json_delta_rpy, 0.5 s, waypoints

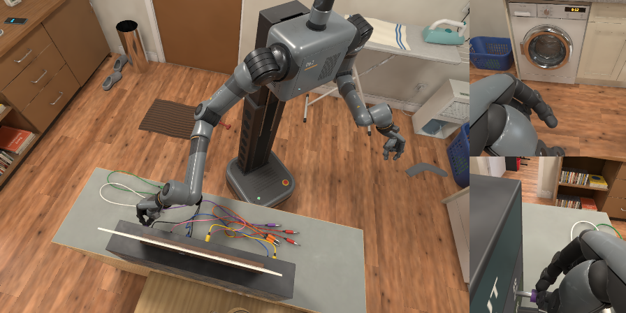R 196 -777 116, 31 -35 -88, -86 -50 -10, 0, tips 17 41 122, 24 54 123, 6 44 68, -13 41 61. L 481 240 167, 48 -30 -82, -35 -93 14, 12, tips 17 -27 123, 25 -66 125, 6 -44 75, -13 -40 67. Base. Camera 594 -684 1076, -43 31 -85, 52 85 5

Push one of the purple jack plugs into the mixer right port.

{"right": {"position": {"x": 1.7, "y": -0.1, "z": 0.8}, "rotation": {"roll": 0.3, "pitch": 0.0, "yaw": 0.1}, "thumb": {"thumb_x": 0.6, "thumb_y": -0.4, "thumb_z": 0.1}, "index": {"index_x": -0.1, "index_y": -3.4, "index_z": -1.3}, "middle": {"middle_x": 0.0, "middle_y": 0.2, "middle_z": 1.4}, "ring": {"ring_x": 0.0, "ring_y": 0.1, "ring_z": 1.5}}, "left": {"position": {"x": 0.6, "y": -0.7, "z": 0.0}, "thumb": {"thumb_x": -0.4, "thumb_y": 0.6, "thumb_z": -0.1}, "index": {"index_x": 0.1, "index_y": 0.1, "index_z": 0.0}, "middle": {"middle_x": 0.0, "middle_y": 0.1, "middle_z": -0.8}, "ring": {"ring_x": -0.2, "ring_y": 0.4, "ring_z": -0.2}}}
